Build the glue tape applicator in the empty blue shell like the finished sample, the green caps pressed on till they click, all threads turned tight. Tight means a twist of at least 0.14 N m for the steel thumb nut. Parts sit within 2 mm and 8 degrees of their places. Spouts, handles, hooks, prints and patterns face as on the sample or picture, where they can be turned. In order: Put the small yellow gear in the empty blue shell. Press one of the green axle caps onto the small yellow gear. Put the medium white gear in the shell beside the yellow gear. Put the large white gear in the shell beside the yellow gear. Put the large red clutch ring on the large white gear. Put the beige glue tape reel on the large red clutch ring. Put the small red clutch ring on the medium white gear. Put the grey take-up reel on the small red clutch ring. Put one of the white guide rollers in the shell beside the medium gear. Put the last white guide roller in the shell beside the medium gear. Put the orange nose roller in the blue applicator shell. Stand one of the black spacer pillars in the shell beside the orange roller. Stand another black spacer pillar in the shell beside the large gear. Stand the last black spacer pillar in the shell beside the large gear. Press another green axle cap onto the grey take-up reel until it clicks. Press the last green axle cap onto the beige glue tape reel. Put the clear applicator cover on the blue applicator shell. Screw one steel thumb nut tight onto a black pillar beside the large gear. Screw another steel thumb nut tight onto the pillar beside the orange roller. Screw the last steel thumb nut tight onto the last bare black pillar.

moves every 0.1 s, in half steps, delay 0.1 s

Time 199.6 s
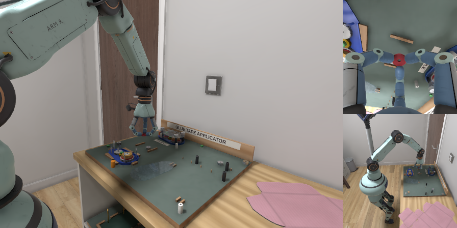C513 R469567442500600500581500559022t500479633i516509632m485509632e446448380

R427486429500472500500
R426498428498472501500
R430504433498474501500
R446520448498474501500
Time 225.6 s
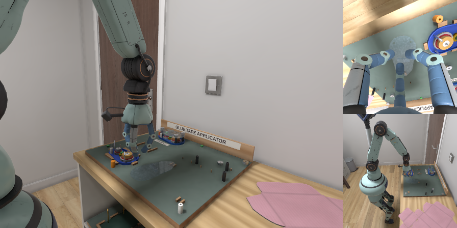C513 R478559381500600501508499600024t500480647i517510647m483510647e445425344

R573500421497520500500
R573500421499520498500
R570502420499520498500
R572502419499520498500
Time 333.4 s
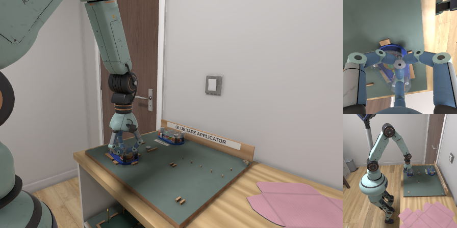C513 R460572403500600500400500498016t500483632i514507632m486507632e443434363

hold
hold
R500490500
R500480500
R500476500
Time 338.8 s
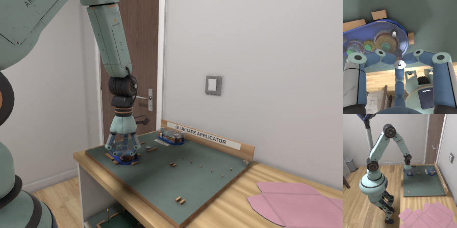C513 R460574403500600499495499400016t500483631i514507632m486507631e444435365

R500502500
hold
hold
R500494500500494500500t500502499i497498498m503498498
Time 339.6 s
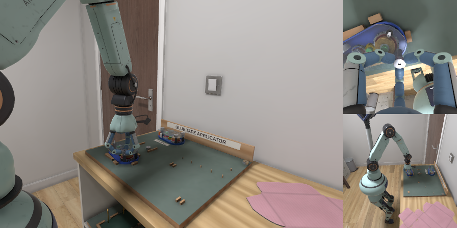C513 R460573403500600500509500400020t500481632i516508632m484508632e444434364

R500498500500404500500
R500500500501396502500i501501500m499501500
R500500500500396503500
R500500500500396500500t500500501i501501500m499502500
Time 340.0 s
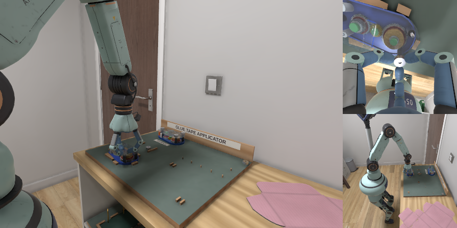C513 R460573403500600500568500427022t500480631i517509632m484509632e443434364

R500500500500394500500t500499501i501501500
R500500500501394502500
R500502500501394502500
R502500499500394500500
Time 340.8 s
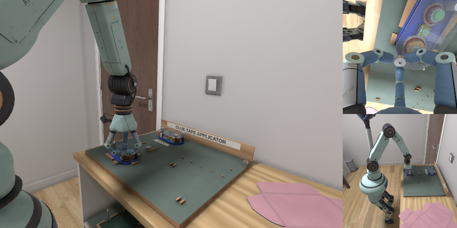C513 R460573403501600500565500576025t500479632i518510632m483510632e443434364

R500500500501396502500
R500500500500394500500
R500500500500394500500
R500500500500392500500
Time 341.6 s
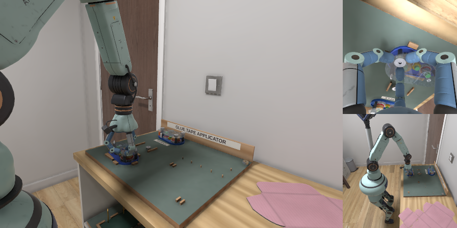C513 R460573403500600500423500564025t500479632i518510632m483510632e444434364

R501500502500394500500
R500500500500394500500
R500500500501394502500
R502500499501396502500
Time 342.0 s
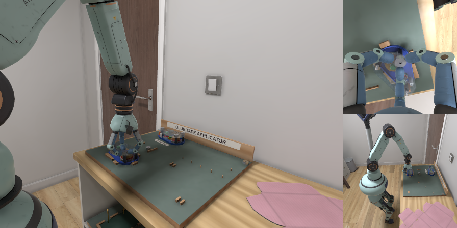C513 R460573403500600500401500490025t500479632i518510632m483510632e444434364

R502500499500394500500
R500500500500394500500
R498500501500402500500
R500500500500438500500
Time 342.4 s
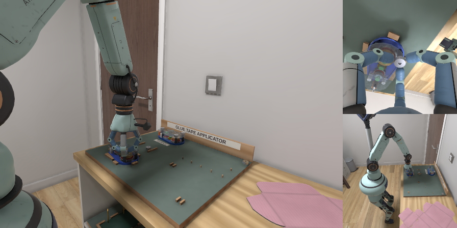C513 R460573403500600499436500423025t500479632i518510632m483510632e444434364

hold
R500500500500496500500
hold
hold
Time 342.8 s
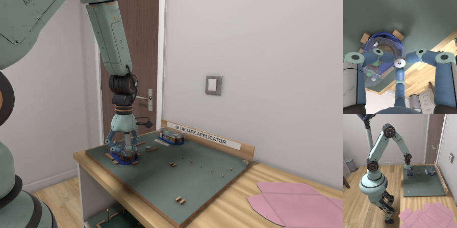C513 R460573403500600499444500417025t500479632i518510632m483510632e444434364

R500500500500508500500t500505500i496498500m504498500
R500500500500516500500
R500500500500532500500t500505500i496498500m504498500
R500502500500550500500t500499500i496498500m499500500
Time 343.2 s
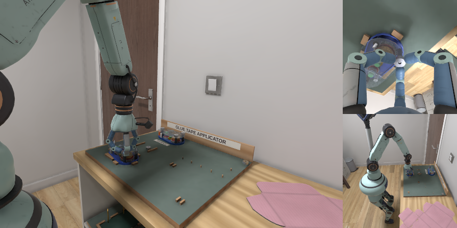C513 R460573403500600499437500422019t500483633i515508633m485509633e444434364

R500502500500574500500t500500499i498499499m501498499
R500502500500594500500t500503498i496498497m504496497
R500504500500604497500t500505497i493498495m507495495
R500504500499606498500m507495495
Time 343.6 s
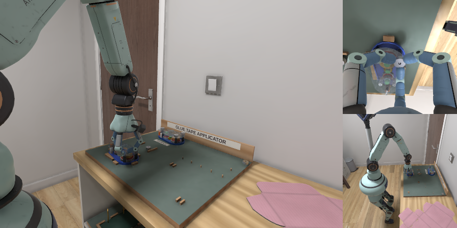C513 R460573403500600500402500481017t500484632i514507632m486509632e444434364

R500502500500606500500
R500500500499604498500
R500500500499606498500
R500502500499606498500
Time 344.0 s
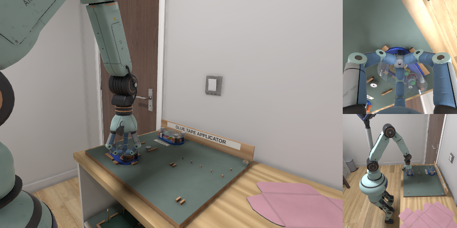C513 R460573403500600500412500548016t500484631i514507631m486509631e444434364

R500500500500606500500
R500500500502604499500
R500502500500606497500
R500500500499606498500
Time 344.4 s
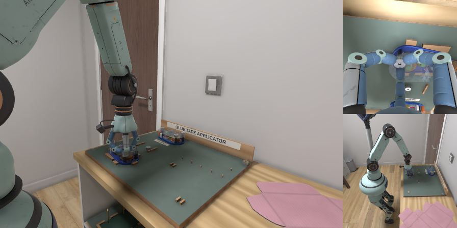C513 R460573403501600500483500599016t500484631i514507631m486509631e444434364

R500500500500606500500
R500500500500608500500
R502500499500606500500
R502502499500606500500
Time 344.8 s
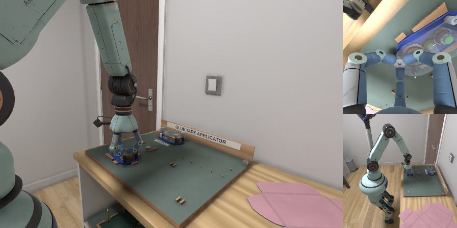C513 R460573403501600499550500587016t500484631i514507631m486509631e444434364

R500500500499606498500
R500500500499606498500
R499502498500606497500
R500500497502606499500
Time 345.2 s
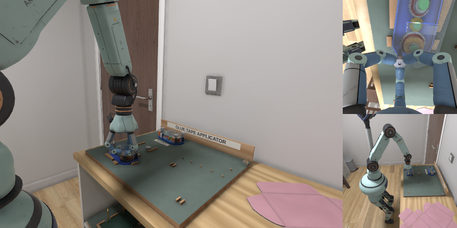C513 R460573403501600499599499515016t500484631i514507631m486509631e444435365

R502500499500604500500i493499497m506494496
R500500500499604498500
R500500500499606498500
R499500498502604499500
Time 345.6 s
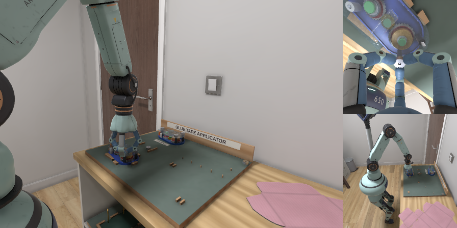C513 R460573403500600499580499440016t500484631i513507631m485508632e444435365

R500502500502604499500
R500502500499606498500
R500500500499604498500
R500500500499598498500
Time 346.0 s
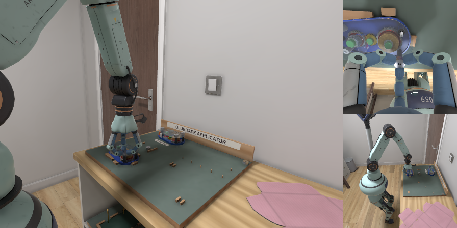C513 R460573403500600499514499401016t500484631i513507631m485508632e444435365

R500500500500564500500
hold
hold
hold
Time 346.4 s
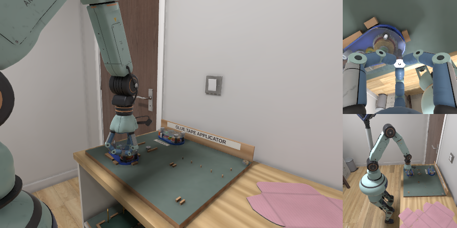C513 R460573403500600499486499401016t500484631i513507631m485508632e444435364

R500498500500494500500t500502499i497499498m503498498
R500496500500486500500t500499500i499500500m501500500
R500498500500470500500t500498500i502501500m498501500
R498498501500450500500t500497500i502501500m498501500
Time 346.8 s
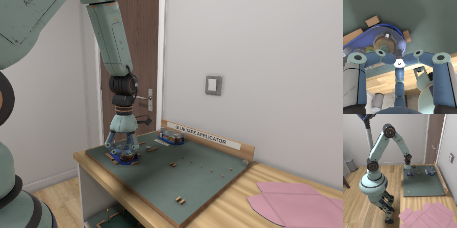C513 R460573403500600499498499400019t500482632i514508632m484508632e444434364

R498498501500424500500
R500500500501404502500t500499500
R500502500501398502500i501500500
R500500500500396500500
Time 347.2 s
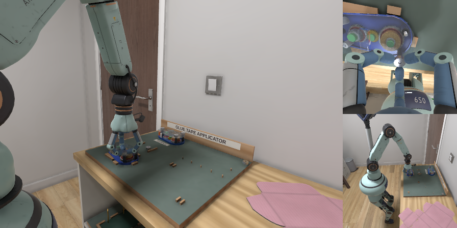C513 R460573403500600500560500420022t500481632i516509632m483509632e444434364

R500500500500394500500i502501500
R500500500500394503500t500499500m500501500
R502500499500396503500t500499501i501501501
R502500499501396502500i501501501
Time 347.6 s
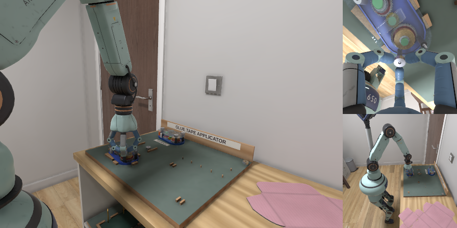C513 R460573403500600499599500487024t500480632i517509632m483510632e444434364

R500500500500396500500
R498500501500394500500
R498500501501394502500
R500500500500394503500
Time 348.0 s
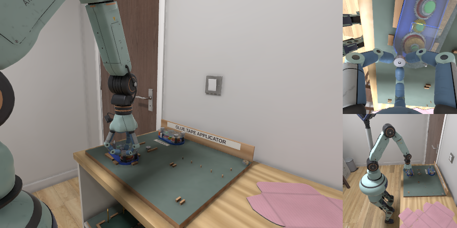C513 R460573403501600500585499552025t500480633i518510633m483510632e443434364

R502500499498392501500
R500500500500394500500
R500500500501394502500
R500500500501392502500
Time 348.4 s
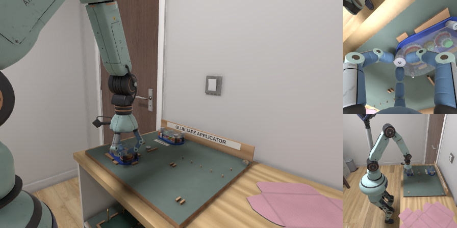C513 R460573403501600500522500597025t500480633i518510633m483510632e444434364

R500500500500394500500
R500500500500396500500
R500500500498394501500
R500500500498394501500
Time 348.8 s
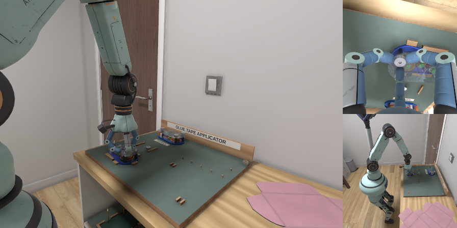C513 R460573403501600500438501578025t500480633i518510633m483510632e444434364

R500500500501396502500
R500500500501396502500
R500500500500396500500
R500500500500394500500
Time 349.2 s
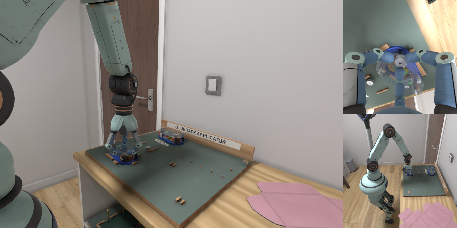C513 R460573403500600500401500510025t500480633i518510633m483510632e444434364

R500500500501394502500
R500500500500394503500
R500500500500396500500
R500500500500400500500
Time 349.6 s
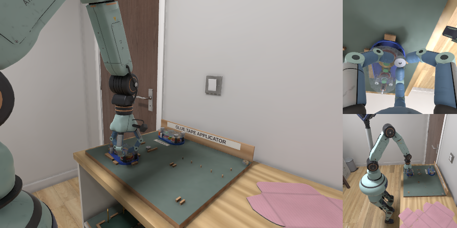C513 R460573403500600500423500436025t500480633i518510633m483510632e444434364

R500500500500438500500
hold
hold
hold
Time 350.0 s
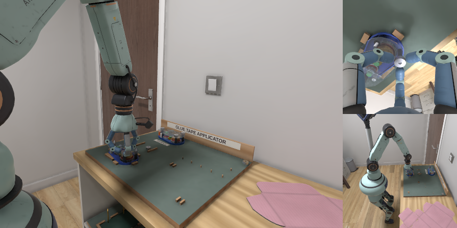C513 R460573403500600500443500418025t500480633i518510633m483510632e444434364

R499500498500506500500t500505500i495498500m504498500
R499500498500514500500
R500500500500532500500t500505500i495498500m504498500
R500502500500552500500t500499500i498499500m499500500
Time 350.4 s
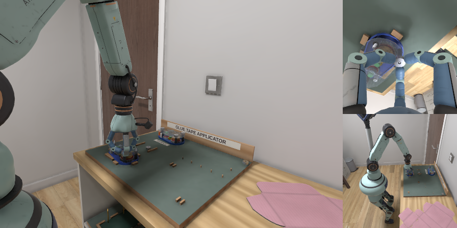C513 R460573403500600500437500423018t500483633i514509633m485509633e444434364

R500502500500574500500t500501498i497498498m502498498
R500504500500594500500t500503497i494497496m505496496
R500504500499602498500t500505497i493497495m507495496
R500502500499606498500m507495496
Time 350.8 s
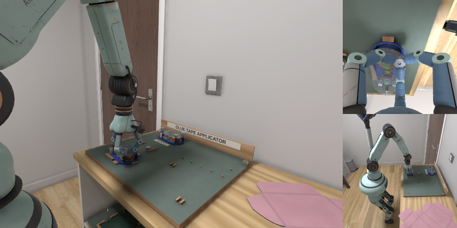C513 R460573403500600500404500472017t500483632i514507632m486509632e444434364

R500500500499606498500m506495496
R500500500499606498500
R500502500502608499500
R500502500502606499500
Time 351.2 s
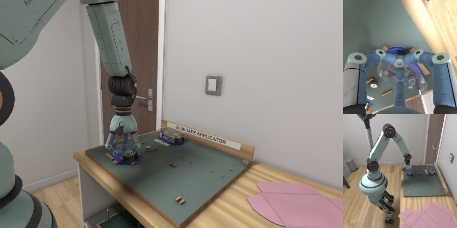C513 R460573403500600500418500557016t500484632i513507632m486509632e444434364

R500500500500604500500
R500500500499604498500
R502500499499606498500
R502500499500606500500
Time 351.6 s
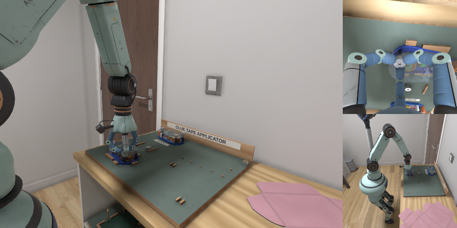C513 R460573403501600500484501599016t500484632i513507632m486509632e444434364

R502502499500606500500
R500502500500606500500
R500500500499606498500
R502500499499606498500
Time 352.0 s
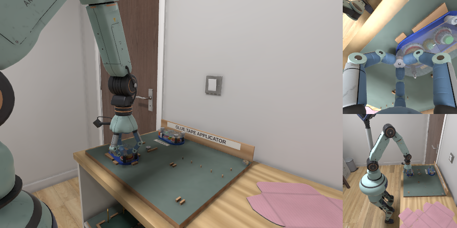C513 R460573403501600499550500587016t500484632i514507632m486509631e444435365

R502500499502606499500
R500500500502608499500
R499500498499606498500
R499500498499604498500
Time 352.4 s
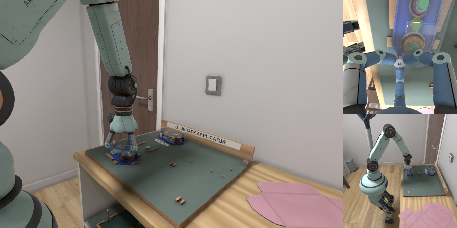C513 R460573403501600499599500515016t500484632i514507632m486509631e444435365

R500500500500604500500
R500500500502606499500i493498496m505494496
R499500498500606497500
R499500498499604498500
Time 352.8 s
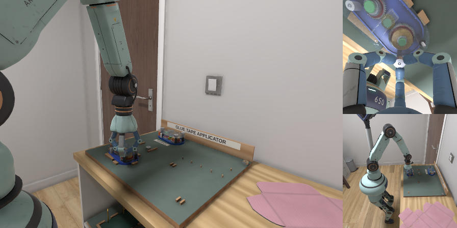C513 R460573403500600499580499440016t500484632i513508632m486508632e444435365

R500502500500604500500
R500502500499604498500
R499500498499606498500
R500500500500596497500
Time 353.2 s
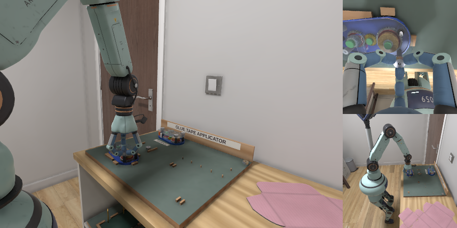C513 R460573403500600499513499401016t500484632i513508632m486508632e444435365

R500500500502560499500
R498500501500522500500
hold
hold
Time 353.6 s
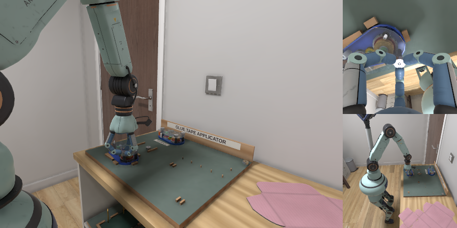C513 R460573403500600499485499401016t500484632i513508632m486508632e444435365

R500498500500492500500i496498498m504496498
R500496500500484500500t500501499i498499499m502499499
R500496500500470500500t500499500i501500500m499501500
R500498500500450500500t500497500i503501500m498502500
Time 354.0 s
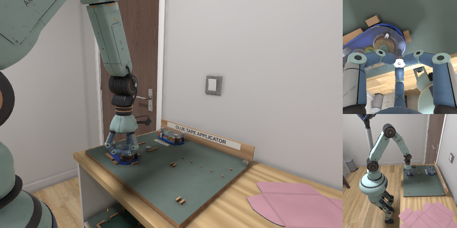C513 R460573403500600499494499400017t500483632i513508632m485508632e444435364

R500500500500424500500
R500500500501406502500m499501499
R500500500500396503500i502501500m499500500
R500500500498394501500t500499500m499500500
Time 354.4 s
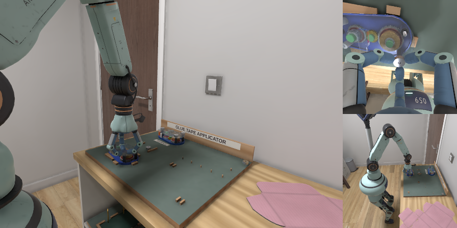C513 R460573403500600499559499419022t500480632i516509632m483509632e444434364

R500500500500392500500
R500500500501394502500m500501501
R500500500501394502500m500501501
R500500500501396502500
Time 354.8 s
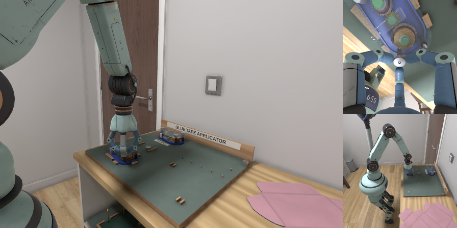C513 R460573403501600499597499477024t500480632i517510632m482510632e444434364

R500500500500394503500
R500500500498394501500
R500500500500394500500
R500500500501394502500
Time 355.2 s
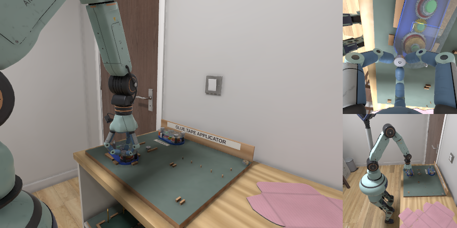C513 R460573403501600499585500553024t500480632i517510632m482510633e444434364

R500500500501392502500
R500500500500394500500
R500500500500394500500
R500500500498394501500
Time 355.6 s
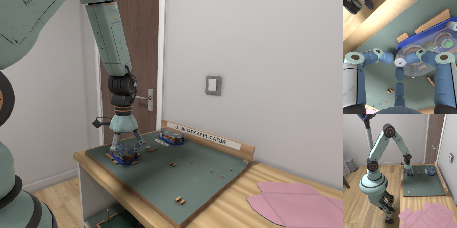C513 R460573403501600500511500599024t500480632i517510632m482510633e444434364

R500500500498396501500
R500500500501394502500
R500500500501394502500
R500500500500394500500
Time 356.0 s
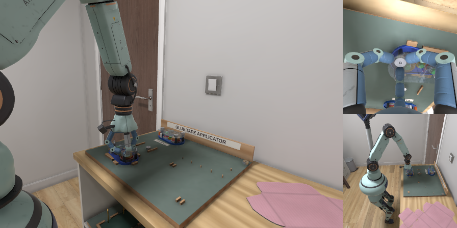C513 R460573403500600500437500578024t500480632i517510632m482510633e444434364

R500500500500394500500
R500500500498394501500
R500500500498392501500
R500500500501394502500
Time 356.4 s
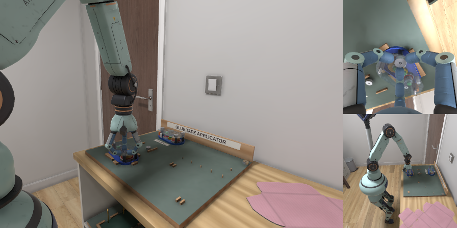C513 R460573403500600499400500509024t500480632i517510632m482510633e444434364

R500500500501396502500
R500500500500394500500
R500500500500392500500
R500500500501402502500
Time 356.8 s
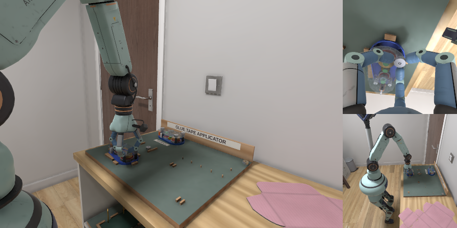C513 R460573403500600500424500435024t500480632i517510632m482510633e444434364

R500500500500438503500
R500500500500478500500
hold
hold
